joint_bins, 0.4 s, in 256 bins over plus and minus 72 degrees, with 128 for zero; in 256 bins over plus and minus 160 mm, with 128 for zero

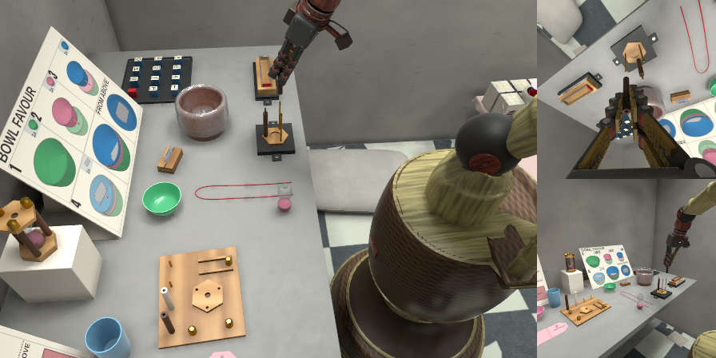R joints 31 -38 51 97 0 47 1, 430 -239 201, 33 -21 -92, 53 85 0, 10. Torso joints 36. Camera 520 569 801, -5 -64 -77, -100 8 0

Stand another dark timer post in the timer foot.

128 128 132 132 127 120 129 0 128
